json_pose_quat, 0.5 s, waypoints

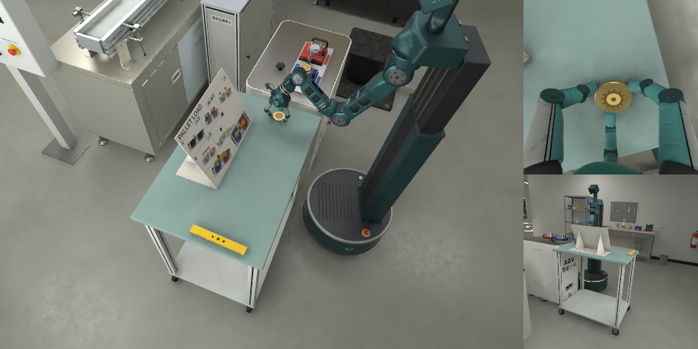R 503 -92 865, 0 0 -100, -97 -25 0, 57, tips 0 -32 152, 33 19 152, -34 19 152. Base. Camera 555 1093 2128, 0 -55 -83, -100 -7 5
{"arm": {"position": [0.503, -0.092, 0.865], "rotation": [0.002, -0.790, 0.613, 0.001], "gripper": 0.057, "thumb": [0.000, -0.032, 0.152], "index": [0.033, 0.019, 0.152], "middle": [-0.034, 0.019, 0.152]}, "base": [0.000, 0.000, 0.000]}

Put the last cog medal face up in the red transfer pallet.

{"arm": {"position": [0.503, -0.094, 0.888], "rotation": [0.003, -0.790, 0.613, 0.001], "gripper": 0.038, "thumb": [0.000, -0.015, 0.145], "index": [0.010, 0.005, 0.143], "middle": [-0.009, 0.005, 0.143]}}
